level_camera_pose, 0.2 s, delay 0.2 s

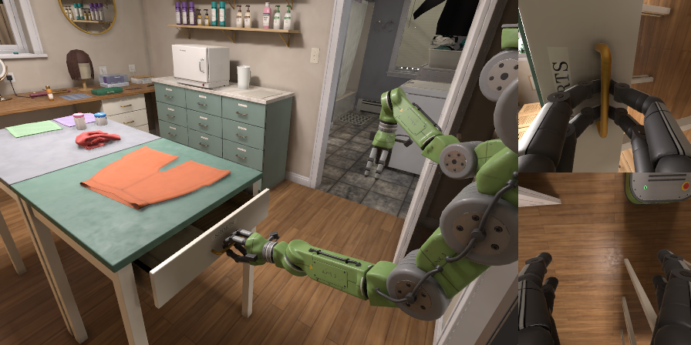R 469 444 964, 0 100 0, -57 0 -82, 126, tips 18 -74 147, 18 74 147, -18 74 147, -18 -74 147. L -66 613 706, -79 31 54, 26 95 -17, 0, tips 18 5 145, 18 -4 144, -18 -3 144, -18 3 145. Base. Camera 653, 2 45 89, 100 -5 0
R617611491500600500443500418126t500500500i500500500m500500500r500500500 L484653426421531554526595483000t500500500i500500500m500500500r500500500 B500500500

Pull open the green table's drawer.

L487653424421531553526595483000t500472481i500536472m500535472r500464472
